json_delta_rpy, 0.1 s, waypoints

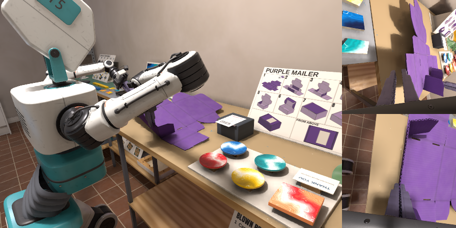R 399 -42 72, 33 37 -87, 94 -16 30, 2. L 534 285 111, 19 -70 -68, -4 -70 71, 16. Base. Camera -133 -814 460, 60 72 -35, 74 -66 -8

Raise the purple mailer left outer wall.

{"right": {"position": {"x": 0.3, "y": 8.6, "z": -4.4}, "rotation": {"roll": -4.8, "pitch": 0.3, "yaw": 0.4}, "grip": 0.00}, "left": {"position": {"x": 2.8, "y": -3.9, "z": -3.1}, "rotation": {"roll": -1.6, "pitch": 0.0, "yaw": 0.0}, "grip": 0.13}}
